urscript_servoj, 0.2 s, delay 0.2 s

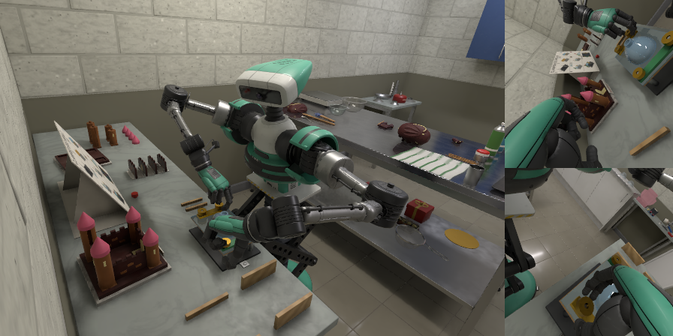R joints 121 29 -107 115 128 -47 -41, 335 62 92, 1 -2 -100, -37 93 -2, 36, tips 16 22 124, 24 72 125, 7 73 126, -10 41 63, -22 40 56. L joints 102 82 -79 89 133 -74 -87, 519 366 187, 39 -13 -91, -4 99 -16, 16, tips 17 -26 107, 17 -69 108, 6 -44 74, -10 -40 66, -21 -39 60. Torso joints 206. Base. Camera 771 787 658, -55 -70 -45, -80 59 7
servoj([2.1085, 0.5055, -1.8682, 2.0142, 2.2257, -0.8243, -0.7206]) # right
rq_move(160) # right
set_thumb([0.016, 0.022, 0.124]) # right
set_index([0.024, 0.072, 0.125]) # right
set_middle([0.007, 0.073, 0.126]) # right
set_ring([-0.010, 0.041, 0.063]) # right
set_little([-0.022, 0.040, 0.056]) # right
servoj([1.7751, 1.4238, -1.3732, 1.5451, 2.3142, -1.2977, -1.5264]) # left
rq_move(214) # left
set_thumb([0.017, -0.026, 0.107]) # left
set_index([0.017, -0.069, 0.108]) # left
set_middle([0.006, -0.044, 0.074]) # left
set_ring([-0.010, -0.040, 0.066]) # left
set_little([-0.021, -0.039, 0.060]) # left
set_torso([0.206])
set_base([0.000, 0.000, 0.0000])

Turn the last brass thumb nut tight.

servoj([1.9208, 0.2701, -1.7100, 1.6633, 2.3644, -1.3957, -1.4804]) # right
set_thumb([0.016, 0.021, 0.124]) # right
set_index([0.023, 0.072, 0.125]) # right
set_ring([-0.010, 0.041, 0.066]) # right
set_little([-0.021, 0.039, 0.058]) # right
servoj([1.7738, 1.4229, -1.3741, 1.5439, 2.3146, -1.2971, -1.5279]) # left
set_thumb([0.017, -0.025, 0.107]) # left
set_little([-0.021, -0.039, 0.059]) # left
set_base([0.000, 0.000, -0.0001])
